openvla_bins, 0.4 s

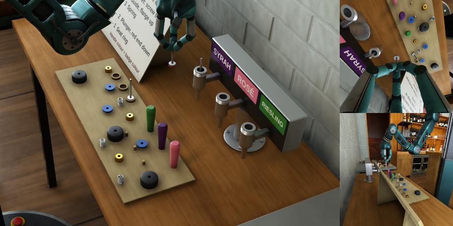R 9 -168 1371, -5 75 66, -87 -35 34, 0, tips 0 -8 152, 8 5 152, -7 4 152. Base. Camera 1010, 4 -75 -66

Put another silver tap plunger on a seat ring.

180 148 79 127 135 134 0 128 128 128 128 128 128 128 128 128 128 128 128
